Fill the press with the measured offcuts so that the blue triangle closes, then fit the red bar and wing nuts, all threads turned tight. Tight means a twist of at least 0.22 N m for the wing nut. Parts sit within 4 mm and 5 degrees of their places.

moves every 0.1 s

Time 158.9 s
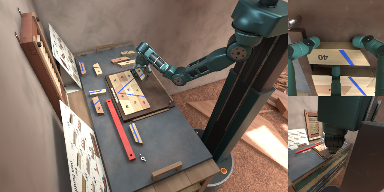C546 R497701502493600501488500401066t500459653i536521652m464521653e554672458

R503496502487501521500
R502498501491501515500
R499499500495500508500
R493499498498500503500
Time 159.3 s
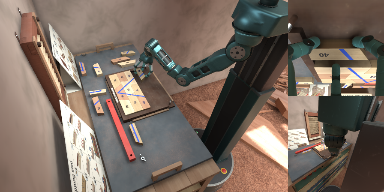C546 R497700502470595488489484402066t500459653i536521652m464521653e561676461

R489500496
R485500494
R484500494
R485500494
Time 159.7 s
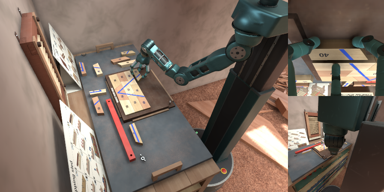C546 R491700500470595488489484402066t500459653i536521652m464521653e557674461

R487499495
R491499497
R495500498
R497500499i499499500
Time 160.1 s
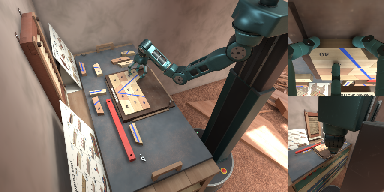C546 R488700499471595488489484402067t500459653i536521652m464521653e555672460

R497500499t500501500
Ri498499500
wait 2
R501498500i497498500
R504495501500500500500
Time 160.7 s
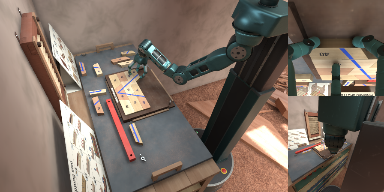C546 R489699499470595488489484402066t500459653i536521652m464521653e555672461

R504489502503499495500
R503482502507499489500t500498500i502501500m498501500
R502476502511500483500t500497500i503502500
R505475505513502481500
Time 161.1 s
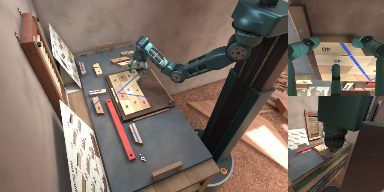C546 R490693500484599496488494401067t500458653i536521652m463521653e549667460

R517478520510506489500i502501500
R532485536507510500500
R540489544505512507500
R538490542503512508500
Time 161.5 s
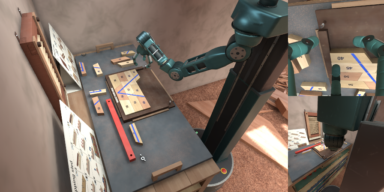C546 R502686513490599509475506403070t500457653i537521652m463522653e551667464

R528492532502510506500
R518495521502506504500
R508498510
R502499503501501500500
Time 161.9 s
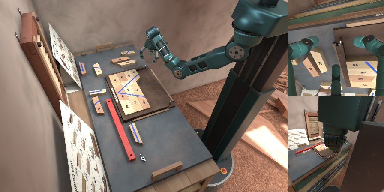C546 R510683523484598513466507406070t500457653i537521652m463522653e556668469

hold
hold
hold
B500500504
